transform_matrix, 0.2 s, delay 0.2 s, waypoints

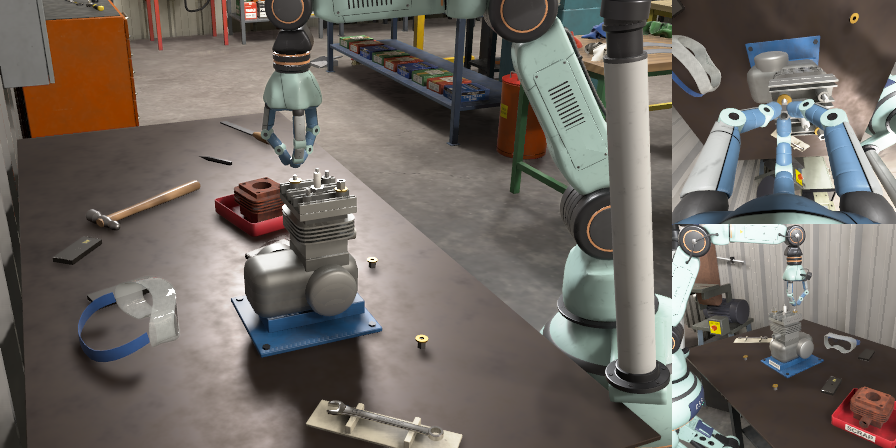R 461 134 288, 0 0 -100, -99 -11 0, 7, tips 0 -12 146, 11 6 146, -10 5 145. Base. Camera -22 1242 711, 32 -86 -41, -94 -34 0
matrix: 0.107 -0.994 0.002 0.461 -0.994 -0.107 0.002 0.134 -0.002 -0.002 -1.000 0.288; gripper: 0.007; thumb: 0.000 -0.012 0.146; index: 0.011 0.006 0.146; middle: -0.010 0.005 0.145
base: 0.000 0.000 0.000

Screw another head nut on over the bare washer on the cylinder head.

matrix: 0.097 -0.995 -0.002 0.461 -0.995 -0.097 0.003 0.134 -0.003 0.002 -1.000 0.281; gripper: 0.000; thumb: 0.000 0.001 0.139; index: -0.004 -0.004 0.136; middle: 0.004 -0.003 0.136
